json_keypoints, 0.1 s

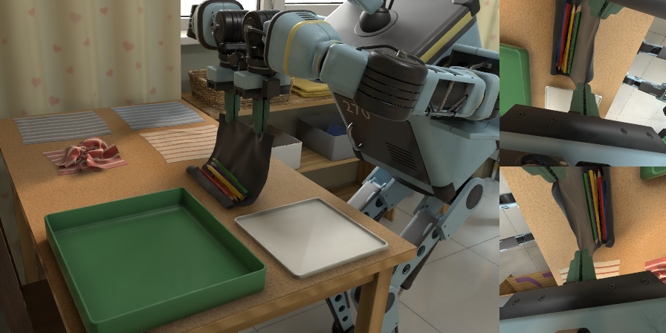R 456 -114 145, 0 2 -100, 100 -2 0, 2. L 455 4 158, 0 2 -100, -100 2 0, 2. Base. Camera 1028 847 506, -50 -77 -40, -85 53 5
{"right": {"points": [456.6, -115.4, 264.8, 445.2, -113.4, 144.9, 467.4, -113.8, 144.8]}, "left": {"points": [455.1, 1.9, 277.8, 443.7, 4.0, 157.9, 465.6, 3.6, 157.8]}, "base": [0.0, 0.0, 0.000]}

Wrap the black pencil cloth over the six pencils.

{"right": {"points": [456.5, -115.3, 264.7, 443.6, -113.3, 144.8, 468.8, -113.7, 144.7]}, "left": {"points": [455.0, 1.9, 277.8, 442.4, 4.0, 157.8, 466.8, 3.6, 157.7]}}
